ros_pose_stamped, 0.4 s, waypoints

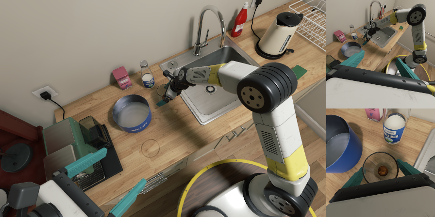R 727 3 946, 40 36 -84, 66 -75 0, 110. L 352 272 1369, 33 -68 -66, -89 -45 2, 110. Camera 243 182 1759, 44 -15 -88, -47 -88 -8
right_pose: {position: {x: 0.7268, y: 0.0032, z: 0.9459}, orientation: {x: -0.898, y: -0.341, z: -0.261, w: 0.099}}
right_gripper: {position: 0.1100}
left_pose: {position: {x: 0.3524, y: 0.2719, z: 1.3692}, orientation: {x: 0.777, y: -0.475, z: 0.348, w: 0.223}}
left_gripper: {position: 0.1100}

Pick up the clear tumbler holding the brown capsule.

right_pose: {position: {x: 0.7264, y: 0.0030, z: 0.9454}, orientation: {x: -0.898, y: -0.341, z: -0.261, w: 0.099}}
right_gripper: {position: 0.0700}
left_pose: {position: {x: 0.3526, y: 0.2718, z: 1.3692}, orientation: {x: 0.777, y: -0.475, z: 0.348, w: 0.222}}
